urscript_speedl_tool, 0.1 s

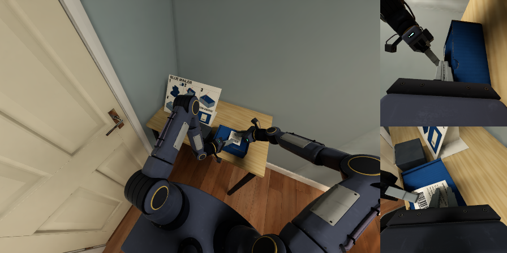R 309 679 477, -50 68 54, 73 0 68, 16. L 256 686 420, 92 10 39, -9 100 -4, 0. Base. Camera 783, 0 79 62, 100 0 0

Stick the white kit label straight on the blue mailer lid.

speedl(in_tool([-0.026, -0.004, 0.018, 0.00, 0.00, 0.00]), a=5) # right
rq_move(217) # right
speedl(in_tool([0.000, 0.000, 0.000, 0.00, 0.00, 0.00]), a=5) # left
rq_move(255) # left
set_base([0.000, 0.000, 0.00])
